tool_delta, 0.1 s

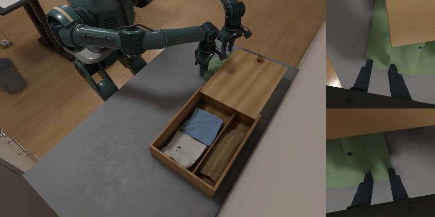R 145 718 737, 0 100 0, -53 0 -85, 29. L 271 708 864, -1 100 1, -87 0 -49, 30. Base. Camera 739, -5 80 59, 100 6 0

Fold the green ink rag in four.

R500500501 L500499510500500501500 B500500500
